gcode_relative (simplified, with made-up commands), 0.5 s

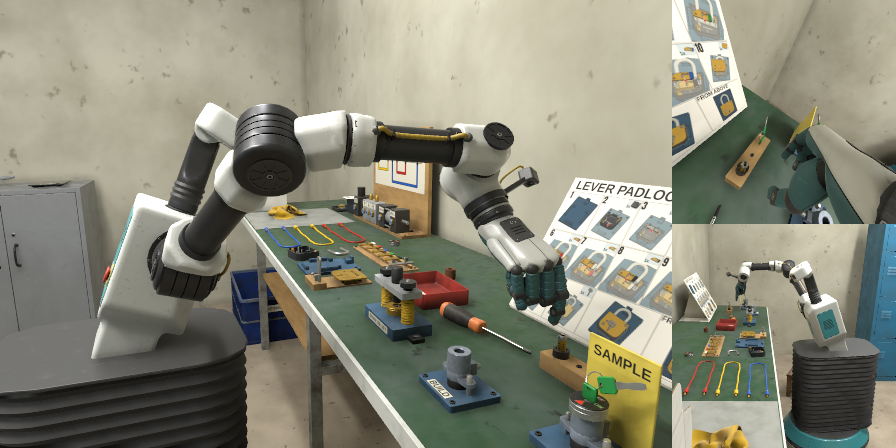R 566 -556 112, 17 -1 -99, 1 -100 1, 27, tips 15 18 125, 15 76 126, 7 43 74, -10 40 66, -22 39 59. Base. Camera 58 -1042 365, 37 91 -19, 93 -38 -2

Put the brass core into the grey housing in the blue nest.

G91 G1 X39.8 Y-4.0 Z-2.0 A0.2 B5.5 C18.4 S27.1
